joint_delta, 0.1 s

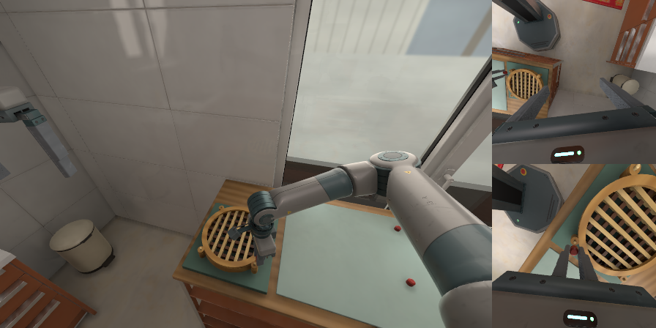R joints 82 26 -106 122 -106 78 -2, 451 -70 110, 0 -1 -100, 98 18 0, 21. L joints 128 67 -99 109 113 -110 45, 475 427 499, 0 0 -100, 0 100 0, 128. Torso joints 799. Base. Camera 143 -3 740, 80 -6 -59, -7 -100 0

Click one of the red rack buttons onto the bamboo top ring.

R496498499498495498501479 L500500500500500500499500 B500500500
